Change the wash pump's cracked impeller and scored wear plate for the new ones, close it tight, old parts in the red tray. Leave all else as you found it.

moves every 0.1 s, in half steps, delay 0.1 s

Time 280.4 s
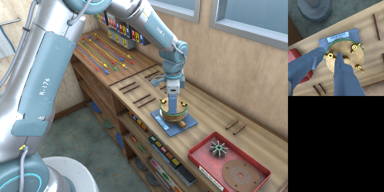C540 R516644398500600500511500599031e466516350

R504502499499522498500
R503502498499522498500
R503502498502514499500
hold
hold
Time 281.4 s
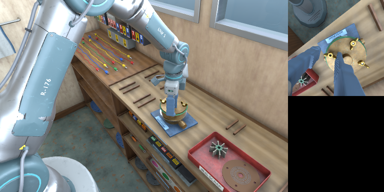C540 R517645398499600500529501596041e467516350

R501498502
R501496504
R499488506
R495482507502500499540
R476480514502500499540
R456480519503498498540
R451480508502498499540
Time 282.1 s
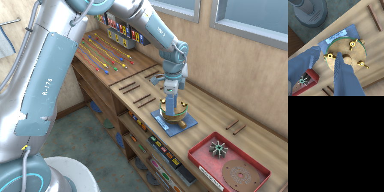C540 R516644399500600499530501595045e466516350

R453484496503498500535
R476488489
R490496485500500503500
hold
hold
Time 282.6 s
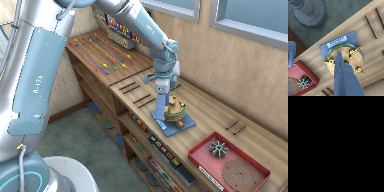C540 R509642398501600500529500596090e461512349

hold
hold
hold
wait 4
R519498495500506500500
R538498493500512500500
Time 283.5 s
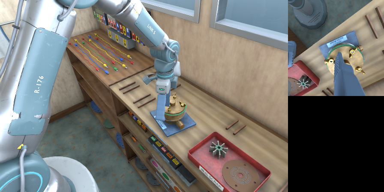C540 R510642398500600500529500596090e462513349

R552498485500510500500
R550498473
R523496459
R492498451
R461498467
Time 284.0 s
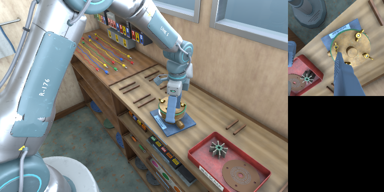C540 R519643392500600500535500594090e466513345

R444498493
R438498515
R443498527
R471498541
R507498548
